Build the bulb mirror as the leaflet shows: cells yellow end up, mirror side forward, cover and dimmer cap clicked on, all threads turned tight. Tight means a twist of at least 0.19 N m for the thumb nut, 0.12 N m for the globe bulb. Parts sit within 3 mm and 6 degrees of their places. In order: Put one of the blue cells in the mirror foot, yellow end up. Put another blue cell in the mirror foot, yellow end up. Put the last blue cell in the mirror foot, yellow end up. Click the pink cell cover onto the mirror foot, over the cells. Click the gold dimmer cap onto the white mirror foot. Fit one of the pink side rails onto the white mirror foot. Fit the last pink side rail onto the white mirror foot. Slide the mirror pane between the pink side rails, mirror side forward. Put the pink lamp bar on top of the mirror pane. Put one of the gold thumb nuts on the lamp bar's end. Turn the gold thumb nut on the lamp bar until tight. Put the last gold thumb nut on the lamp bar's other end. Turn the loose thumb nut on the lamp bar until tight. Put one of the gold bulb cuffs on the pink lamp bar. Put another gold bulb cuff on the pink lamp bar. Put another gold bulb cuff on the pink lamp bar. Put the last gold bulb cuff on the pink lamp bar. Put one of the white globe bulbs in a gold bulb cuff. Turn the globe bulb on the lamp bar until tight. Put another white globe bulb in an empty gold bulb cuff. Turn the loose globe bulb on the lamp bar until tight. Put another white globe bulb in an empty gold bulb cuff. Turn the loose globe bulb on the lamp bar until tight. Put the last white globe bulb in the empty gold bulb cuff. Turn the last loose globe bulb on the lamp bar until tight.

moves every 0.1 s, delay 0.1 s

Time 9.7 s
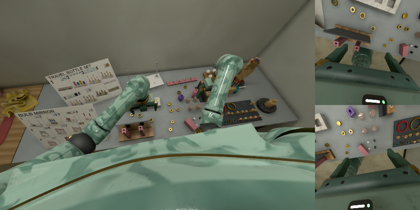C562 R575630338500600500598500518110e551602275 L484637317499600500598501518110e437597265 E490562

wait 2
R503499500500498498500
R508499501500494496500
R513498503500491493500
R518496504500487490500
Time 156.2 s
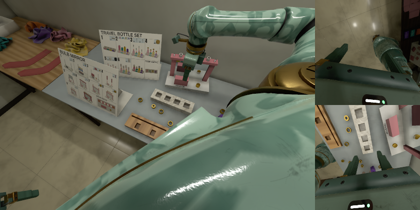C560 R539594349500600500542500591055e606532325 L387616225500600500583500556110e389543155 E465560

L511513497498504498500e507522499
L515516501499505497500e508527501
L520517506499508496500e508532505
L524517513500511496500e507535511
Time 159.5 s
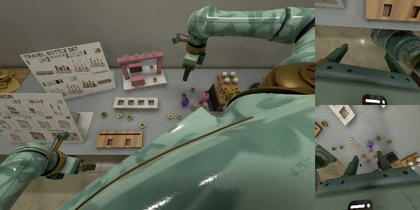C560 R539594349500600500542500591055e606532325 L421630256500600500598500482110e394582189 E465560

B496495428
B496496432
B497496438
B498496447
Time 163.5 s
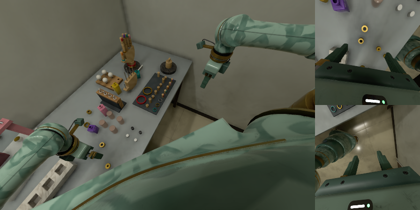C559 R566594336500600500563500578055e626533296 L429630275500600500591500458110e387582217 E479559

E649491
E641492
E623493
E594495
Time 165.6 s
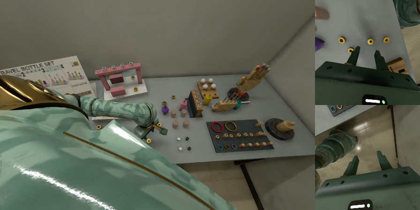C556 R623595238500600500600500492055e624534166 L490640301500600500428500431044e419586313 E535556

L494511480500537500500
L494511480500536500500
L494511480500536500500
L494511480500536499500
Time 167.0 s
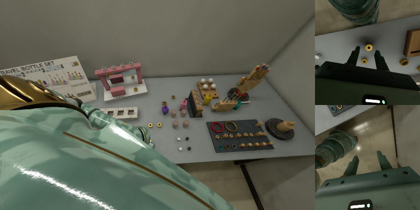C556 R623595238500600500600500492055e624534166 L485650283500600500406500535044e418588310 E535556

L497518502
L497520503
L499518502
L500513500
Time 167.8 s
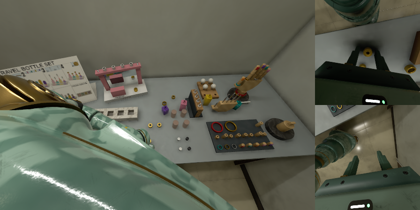C556 R623595238500600500600500492055e624534166 L484660284500600500406500535044e418589308 E535556

hold
L499500499500500499460
L499500499500500499460
L500500500500500500473
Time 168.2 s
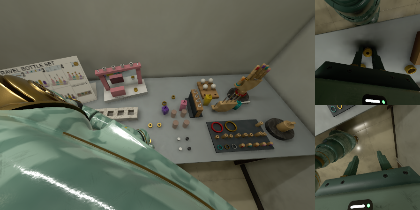C556 R623595238500600500600500492055e623534166 L484660284501600500406501535024e418588308 E535556

hold
L500499500
hold
L499493500
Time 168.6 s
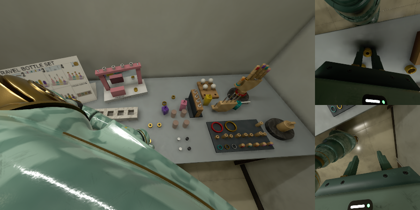C556 R623595238500600500600500492055e623534166 L484660284500600500406500535023e418588308 E535556

L499483500
L496477506500493500500
L489477516500481500500
L483480524500470500500
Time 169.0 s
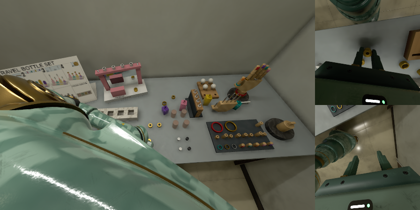C556 R623595238500600500600500492055e623534166 L483653286501600500404501527023e416586310 E535556

L479483529500463501500
L477484531500460501500
L477484532500459500500
L477485532499459500500
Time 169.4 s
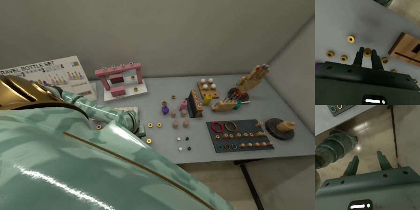C556 R623595238500600500600500492055e624534166 L473645299500600500404500471023e406575313 E535556

L477485533499459500500
L476484533500459500500
L477484532500459500500
L477484532500459500500
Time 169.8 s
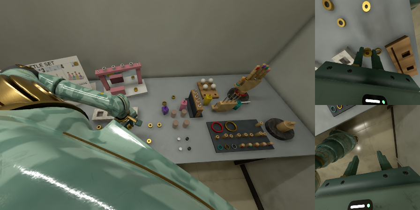C556 R623595238500600500600500492055e624534166 L463638313501600501439501421023e398557316 E535556

L477485533499459500500
L477485533499459500500
L477484532500459501500
L477484532500460501500
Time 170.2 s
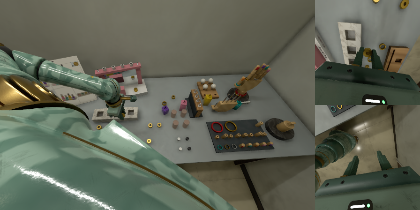C556 R623595238500600500600500492055e624534166 L454632327501600500498500400023e394539318 E535556

L477484532500460500500
L477484533500459500500
L477484533500459500500
L476484532500460500500
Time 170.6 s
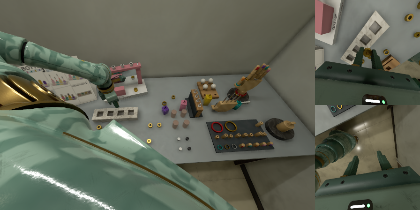C556 R623595238500600500600500492055e624534166 L444625342500600500557500418023e393526317 E535556

L476484532500460500500
L477484532500459500500
L477484533500459500500
L477484533500459500500
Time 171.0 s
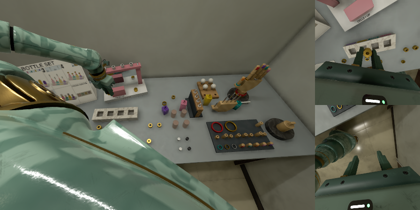C556 R623595238500600500600500492055e624534166 L434618356500600501594500466023e393519316 E535556

L477484532500460500500
L477484532500460500500
L476484533500459500500
L477485532500459500500
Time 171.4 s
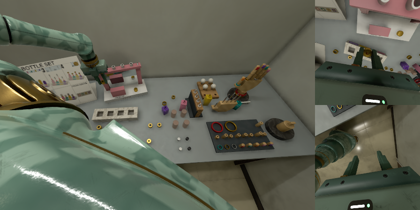C556 R623595238500600500600500492055e624534166 L424611370501600501596499528023e393518316 E535556

L477485532500460500500
L477484533500460501500
L478484533500460501500
L480488529500460500500
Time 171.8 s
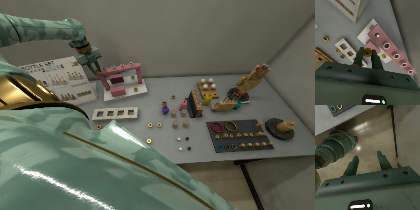C556 R623595238500600500600500492055e624534166 L414604385500600500563500578023e394524318 E535556

L483497523501463500500
L489505515501470501500
L496509508500479502500
L499509503500488502500
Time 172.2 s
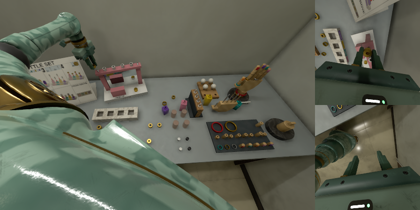C556 R623595238500600500600500492055e624534166 L408603393501600500516499599023e397543321 E535556

hold
hold
hold
hold
L501500500500500499500
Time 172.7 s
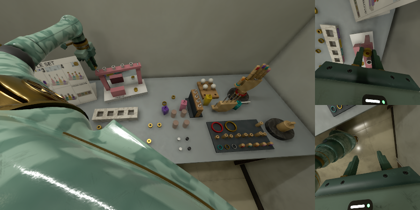C556 R623595238500600500600500492055e624534166 L408605393500600501510499600023e398545322 E535556

hold
hold
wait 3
L500499499
hold
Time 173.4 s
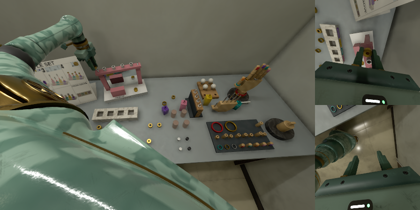C556 R623595238500600500600500492055e624534166 L408605393501600501510499600023e398545322 E535556

L500499500
hold
hold
hold
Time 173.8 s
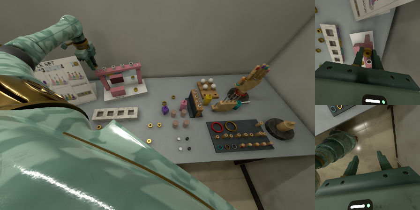C556 R623595238500600500600500492055e624534166 L408605393501600501510499600023e398545322 E535556

L502500500
L504501501
L505502501
L504502501
L502504500
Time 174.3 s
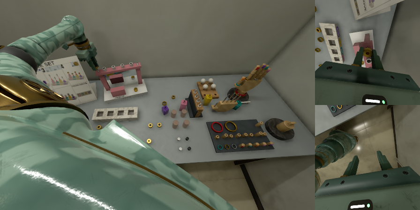C556 R623595238500600500600500492055e624534166 L409606394501600500510499600023e399546322 E535556

L501505500
L500505500
L500505500
L500505499
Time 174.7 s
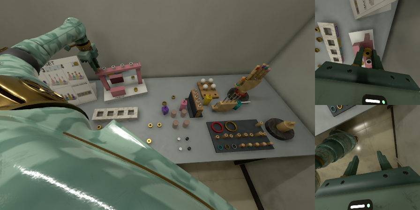C556 R623595238500600500600500492055e624534166 L410608394501600500510500600023e399548322 E535556

L500505499
L499505500
L500499500
hold
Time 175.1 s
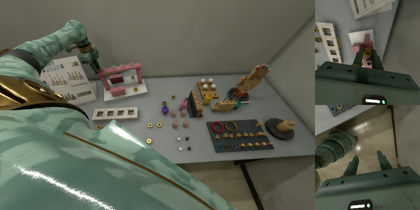C556 R623595238500600500600500492055e623534166 L410610394501600501510499600023e400549322 E535556

hold
hold
hold
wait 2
L500499500500510500500
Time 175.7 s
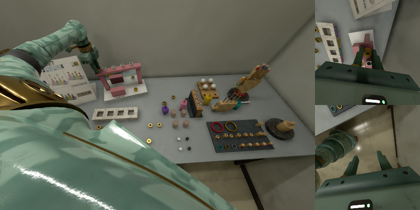C556 R623595238500600500600500492055e624534166 L410610394501600500510499600023e400549322 E535556

L500499500500524500500
L500499500501538500500
L500499500501548501500
L500499500501553501500
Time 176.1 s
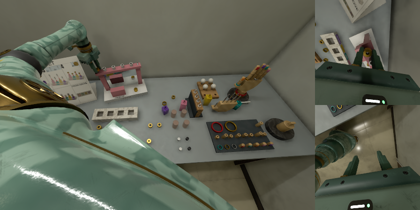C556 R623595238500600500600500492055e624534166 L410610394501600500541499591023e400549322 E535556

L500499501501554500500
L500499501501554500500
L500499501501553500500
L500499500501554500500
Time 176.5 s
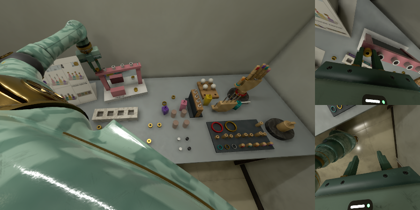C556 R623595238500600500600500492055e624534166 L410610394500600500594500533023e400551322 E535556

L500499500501554500500
L500499500501554500500
L501499501501554501500
L500499501501553501500
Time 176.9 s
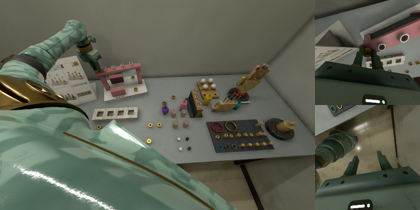C556 R623595238500600500600500492055e624534166 L410610394501600500589499454023e401553322 E535556

L501499500501553500500
L500499500501554500500
L501499500501554500500
L500499500501554500500
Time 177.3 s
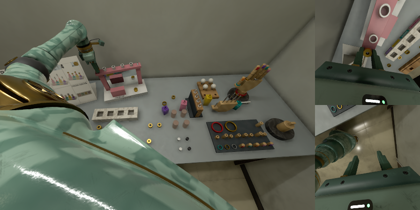C556 R623595238500600500600500492055e624534166 L410610394500600500528500404023e402555322 E535556

L501499500501554500500
L501499500501554500500
L500498500501554500500
L500498500501554500500
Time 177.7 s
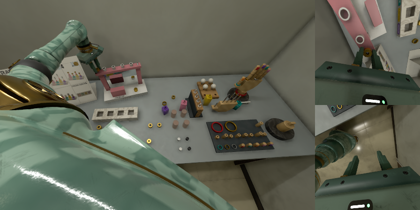C556 R623595238500600500600500492055e624534166 L410610394500600500449499414023e403556322 E535556

L500498500501554501500
L500498500501554501500
L500498500501554500500
L500498500501548500500
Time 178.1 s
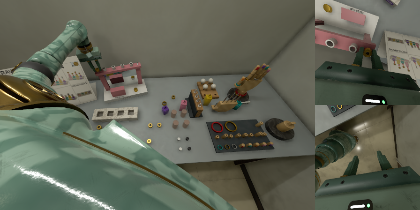C556 R623595238500600500600500492055e624534166 L410610394499600500402499478023e403558322 E535556

L500499501501539501500
L500499501501525500500
hold
hold
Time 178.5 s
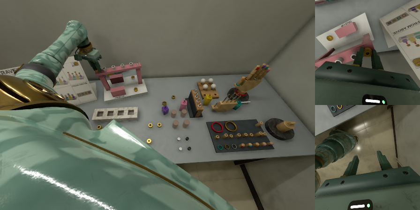C556 R623595238500600500600500492055e624534166 L410610394499600501406499535023e404559322 E535556

L500500500500500500500
hold
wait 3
L500499500500499500512
L500499501500496500500
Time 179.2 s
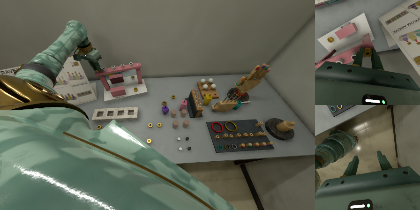C556 R623595238500600500600500492055e624534166 L410610394499600501407499537028e404559322 E535556

L500499500500486500500
L500499500500473500500
L500500500500459500500
L500500500501450500500
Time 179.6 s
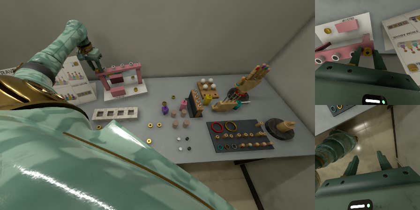C556 R623595238500600500600500492055e624534166 L410610394499600501400499508035e404559322 E535556

L500499499501446499500
L500499499500445499500
L500500499500445499500
L500500500500445499500
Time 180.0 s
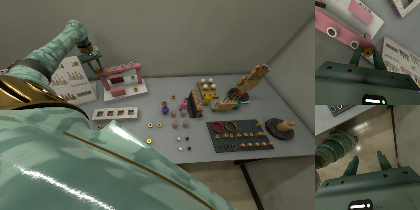C556 R623595238500600500600500492055e624534166 L410610394499600501426500433035e402556322 E535556

L499500499500445499500e499498500
L500499500500445499500
L500499499500445500500
L500499499500445500500
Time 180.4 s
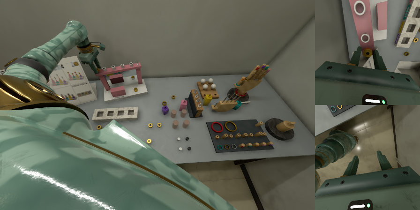C556 R623595238500600500600500492055e624534166 L410610394499600501500501400035e401555322 E535556

L500500500500446499500
L500500500500446499500
L500499500500445499500
L500499499500445499500
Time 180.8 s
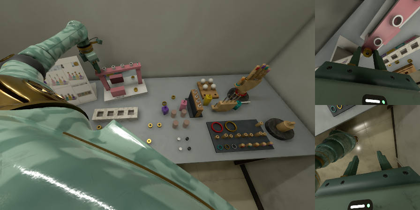C556 R623595238500600500600500492055e624534166 L410610394499600501573502432035e401552322 E535556

L500500499500446499500
L500500500500446499500
L500499500500445499500
L500499500500445499500
